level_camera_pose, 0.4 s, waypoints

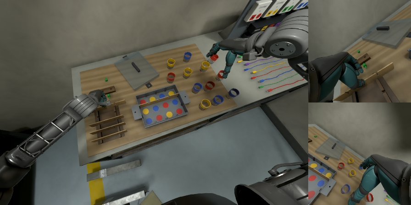R 258 372 335, -1 100 0, -34 0 94, 96, tips 15 -12 123, 21 106 124, 4 106 125, -13 107 122. L -285 609 269, 0 100 -1, 32 -1 -95, 20, tips 15 -29 124, 24 -64 126, 6 -64 126, -10 -40 66. Base. Camera 698, 0 91 40, 100 0 0
R564593334499600500466500594096t500500500i500500500m500500500r500500500 L429652317500600499532499405020t500500500i500500500m500500500r500500500 B500500500

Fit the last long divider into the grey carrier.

L429659317500600499532499405007t500494500i500508499m500507499r500500499
